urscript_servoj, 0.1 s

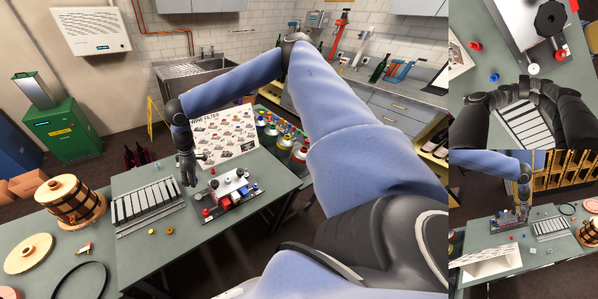R joints 103 36 -115 121 -70 0 24, 634 -152 140, 0 0 -100, -85 53 0, 14, tips 0 -18 175, 15 19 177, -15 19 177. Torso joints 793. Base. Camera 130 -46 776, 64 -36 -67, -49 -87 0
servoj([1.7948, 0.6294, -2.0096, 2.1062, -1.2213, -0.0056, 0.4220])
rq_move(232)
set_thumb([0.000, -0.018, 0.175])
set_index([0.015, 0.019, 0.177])
set_middle([-0.015, 0.019, 0.177])
set_torso([0.793])
set_base([0.000, 0.000, 0.0000])

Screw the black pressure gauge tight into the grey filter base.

servoj([1.7866, 0.6466, -2.0029, 2.1624, -1.2286, -0.0240, 0.6043])
rq_move(255)
set_thumb([0.000, 0.010, 0.162])
set_index([0.015, -0.005, 0.167])
set_middle([-0.015, -0.005, 0.167])
set_base([0.000, 0.000, -0.0001])
